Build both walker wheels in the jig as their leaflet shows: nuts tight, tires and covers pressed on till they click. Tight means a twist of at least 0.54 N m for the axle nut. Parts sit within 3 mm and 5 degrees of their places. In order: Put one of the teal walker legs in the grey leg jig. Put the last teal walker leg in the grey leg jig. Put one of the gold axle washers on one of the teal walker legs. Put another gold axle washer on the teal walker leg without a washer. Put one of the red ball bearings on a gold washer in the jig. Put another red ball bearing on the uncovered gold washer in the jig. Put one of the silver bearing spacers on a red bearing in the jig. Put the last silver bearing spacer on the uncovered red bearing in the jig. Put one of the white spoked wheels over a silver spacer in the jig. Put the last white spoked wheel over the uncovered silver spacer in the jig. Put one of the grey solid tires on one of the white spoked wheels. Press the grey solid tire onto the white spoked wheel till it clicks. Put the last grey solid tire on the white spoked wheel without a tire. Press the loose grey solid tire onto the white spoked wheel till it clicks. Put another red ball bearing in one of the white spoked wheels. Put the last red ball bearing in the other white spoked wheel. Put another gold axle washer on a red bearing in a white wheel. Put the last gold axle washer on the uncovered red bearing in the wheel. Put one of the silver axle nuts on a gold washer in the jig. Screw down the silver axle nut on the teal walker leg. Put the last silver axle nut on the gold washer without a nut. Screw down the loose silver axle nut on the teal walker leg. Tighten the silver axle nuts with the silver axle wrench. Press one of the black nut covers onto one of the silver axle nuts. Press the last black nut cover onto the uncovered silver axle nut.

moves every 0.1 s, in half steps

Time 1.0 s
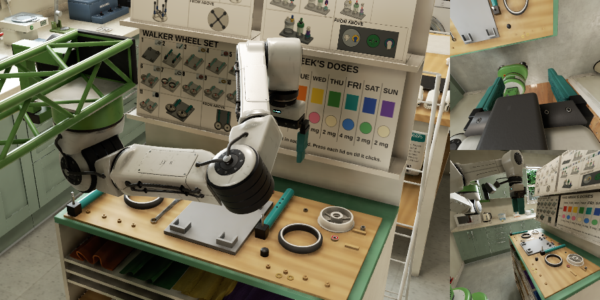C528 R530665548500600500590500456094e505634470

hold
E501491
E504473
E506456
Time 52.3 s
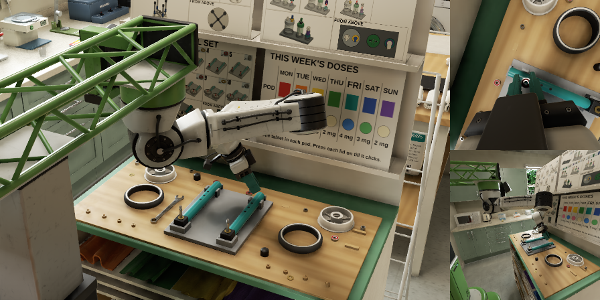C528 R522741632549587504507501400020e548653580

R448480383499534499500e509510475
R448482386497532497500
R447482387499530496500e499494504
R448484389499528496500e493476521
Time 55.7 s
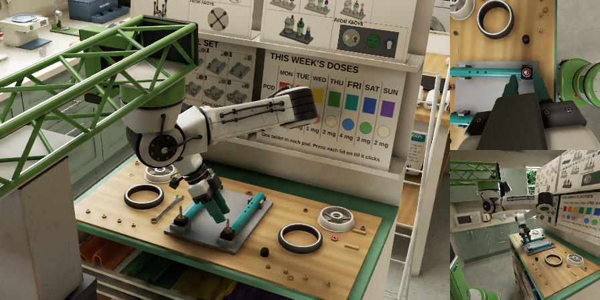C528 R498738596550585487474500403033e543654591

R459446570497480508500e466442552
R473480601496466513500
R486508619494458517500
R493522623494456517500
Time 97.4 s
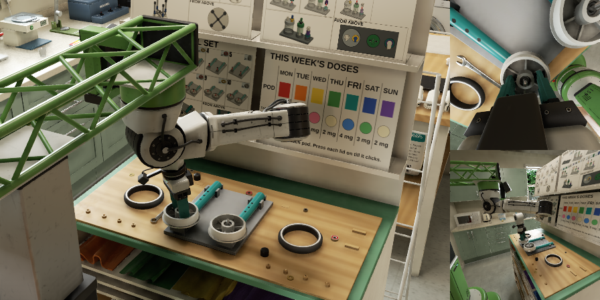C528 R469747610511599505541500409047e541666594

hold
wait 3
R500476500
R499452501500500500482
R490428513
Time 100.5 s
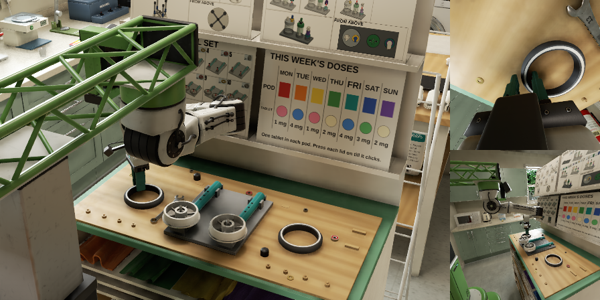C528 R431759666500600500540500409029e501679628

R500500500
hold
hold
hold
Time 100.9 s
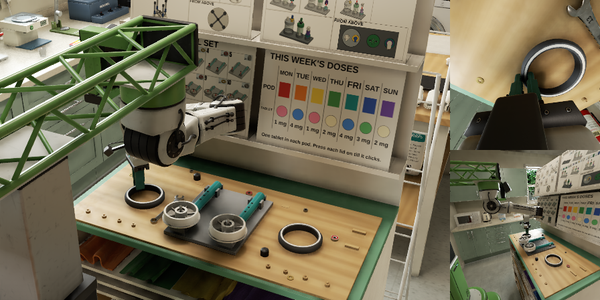C528 R430759666500600500540500409013e501679628

hold
hold
R500476500e504496499
R503448494
R516424479
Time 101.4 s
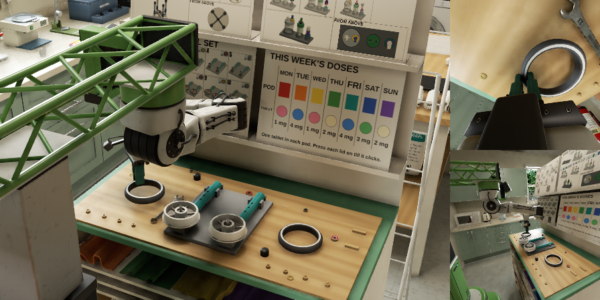C528 R431754665500600500540500409013e503677628

R532414458
R549426433
R561446416
R568460406
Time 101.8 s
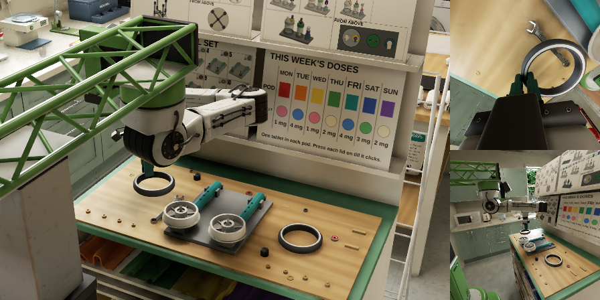C528 R442738650500600501540501409013e516668622

R571462404
R571462404
R571468407e575478419
R565488412e564492419
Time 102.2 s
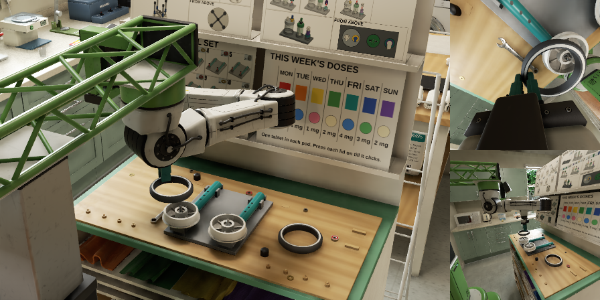C528 R457731631500600501540501409013e533662606

R555512425e552506425
R533534454
R513542482
R501530496
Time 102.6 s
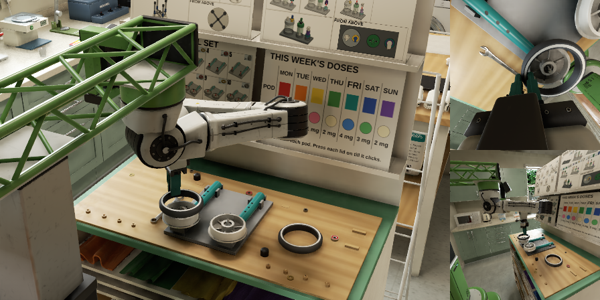C528 R463738623500600500540500409013e540665595

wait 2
R500498500
hold
R499502501
R497504500
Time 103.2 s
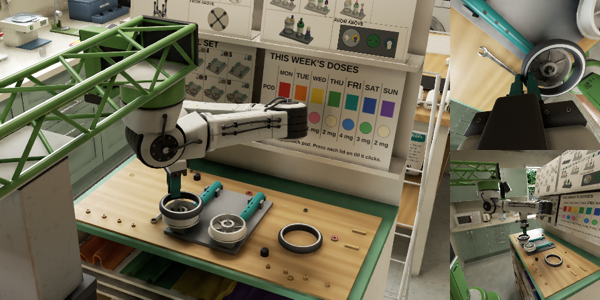C528 R463739623500600500540500409013e540666596

R497506500
R499508499
R500510500
R500512500
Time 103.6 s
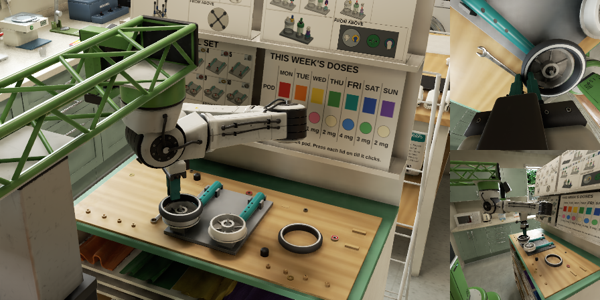C528 R462741622500600500540500409013e539667596

R500514500
R500514500
hold
hold
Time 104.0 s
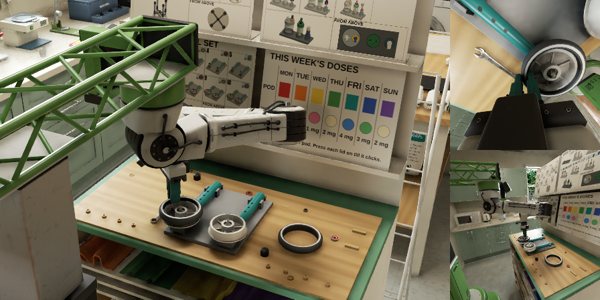C528 R462744623500600500540500409013e539669596

hold
R500500500500500500514
R500500500500500500511
hold
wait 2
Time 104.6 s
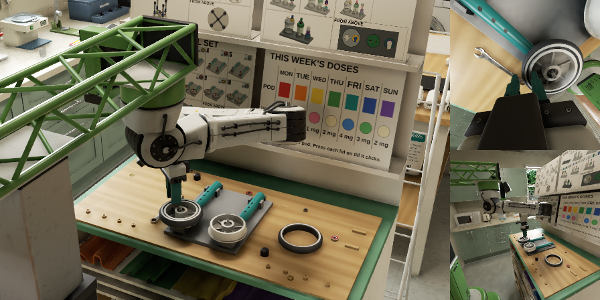C528 R462744623500600500540500408027e539669596

hold
R500490497500500500540
R501472496500500500540
R504468490500500500540
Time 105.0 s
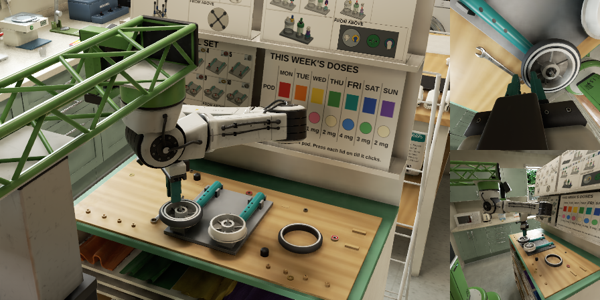C528 R462741622500600500540500409024e539667596

R509480480500500500540
R512494475500500500540
R513498471500500500540
R513500471500500500540
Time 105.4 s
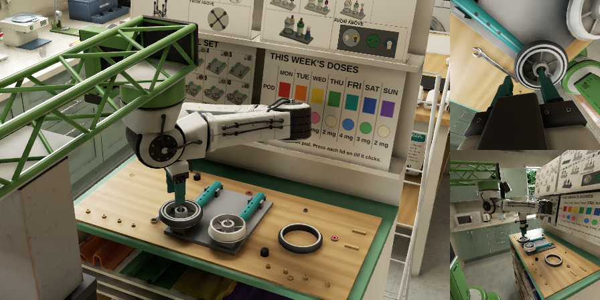C528 R465739617500600500540500409060e542665592

R513500471500500500534
R513498471
R515498469
R510502476
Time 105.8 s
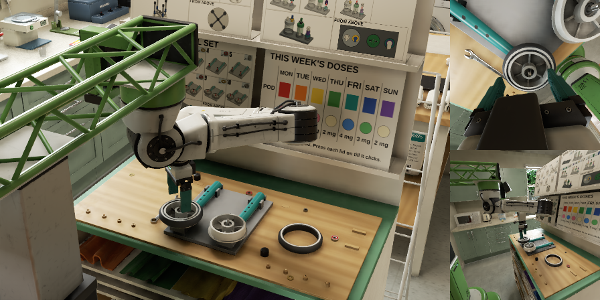C528 R468739611500600500540501409094e545664586

R506504489
R500508497
R500510500
R500512500
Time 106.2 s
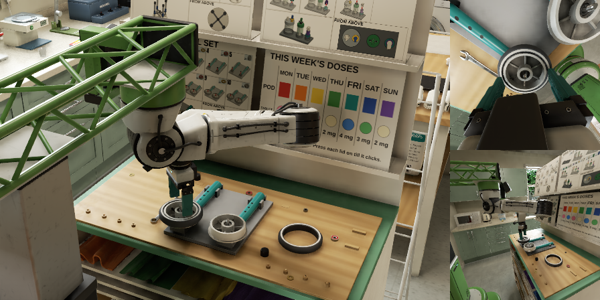C528 R468740610500600500540500409094e545665584

R500514500
R500514500
R500514500
R500512500e499516496
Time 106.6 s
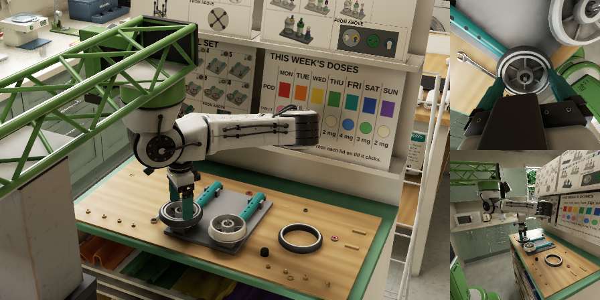C528 R468743610500600500540500409094e545666584

R500512500
R500510500
hold
hold
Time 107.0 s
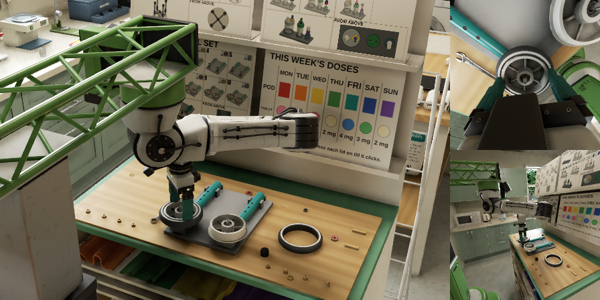C528 R468744610500600500540500409094e545668584

R503480500
R514454503500500500460
R552454511500500500460
R592476517500500500460
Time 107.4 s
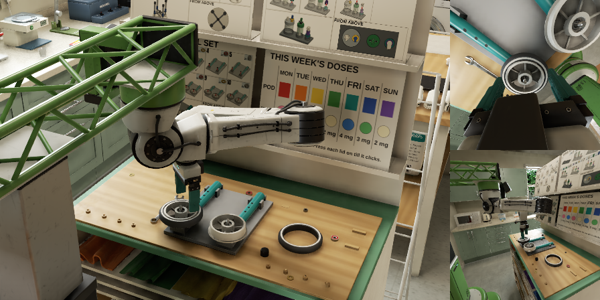C528 R473737611500600500541500409094e548661579

R616498522
R621512522e523478397
R626518518499500499460e514490408
R627518514499500499460
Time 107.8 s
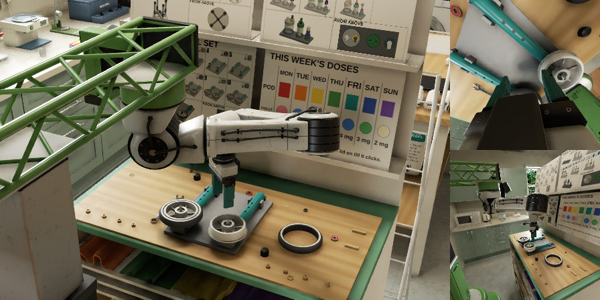C528 R502739616500600500540500409063e553656558

R624520508501500499461
R626522501
R625520491
R623520484
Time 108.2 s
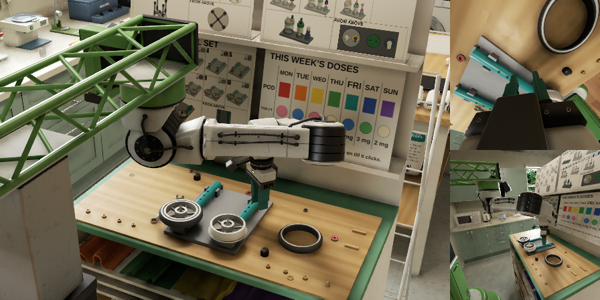C528 R528744615500600500540500409029e553654544

R619522480e495514449
R608524479500498500500
R574532484
R538538494
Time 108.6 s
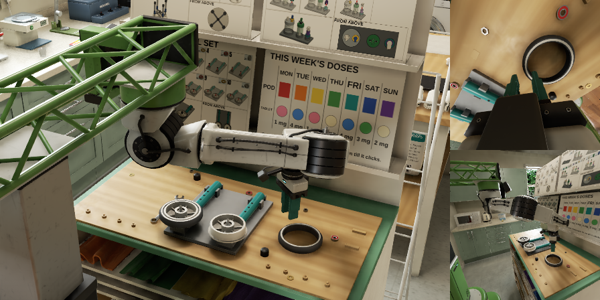C528 R548750612500600500541500409029e552658536

R513528499
hold
hold
hold
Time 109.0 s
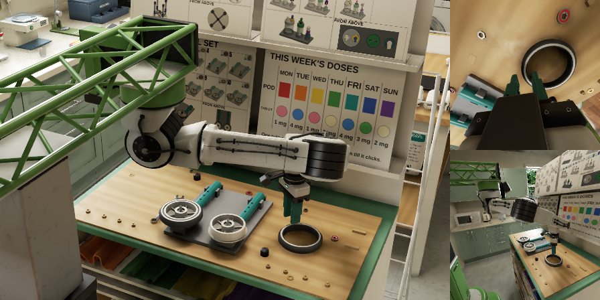C528 R549752612500600500541500409029e552660536

R499514501
R499528501500502500500
R497534500
R500528500499500499471
